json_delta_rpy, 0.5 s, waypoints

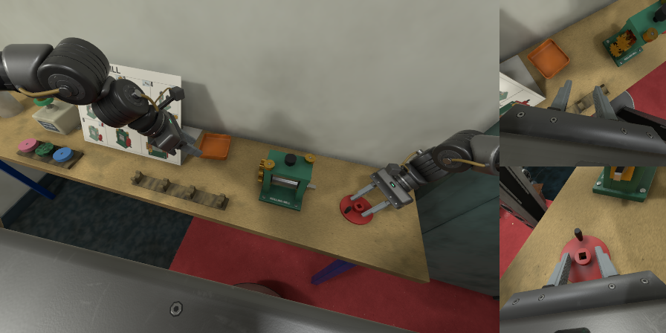R 470 -256 888, -37 61 -71, 86 52 0, 46. L 464 247 1046, 33 -39 -86, -76 -65 0, 41. Base. Head 12 54. Camera 122 16 1484, 57 12 -81, 21 -98 0

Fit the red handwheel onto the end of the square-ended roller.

{"right": {"position": {"x": -0.2, "y": 0.0, "z": -0.2}, "grip": 0.00}, "left": {"position": {"x": 0.1, "y": 0.0, "z": 0.1}}}
